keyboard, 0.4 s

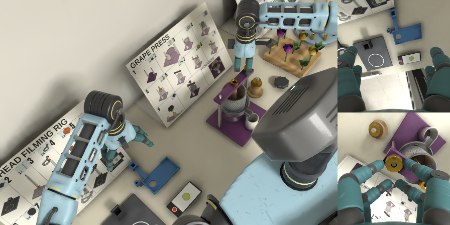R 152 806 716, 0 100 0, -15 0 -99, 29, tips 18 -23 130, 19 23 131, -19 10 127, -19 -11 127. L -219 761 396, 0 100 0, 86 0 52, 112, tips 19 66 131, 19 -66 131, -19 -66 131, -19 66 131. Base. Camera 1014, -11 82 56, 99 13 0

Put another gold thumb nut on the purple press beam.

R> d10 r33 s4 q6 z4 thumb 0 1 1 middle 0 5 2 ring 0 -6 3
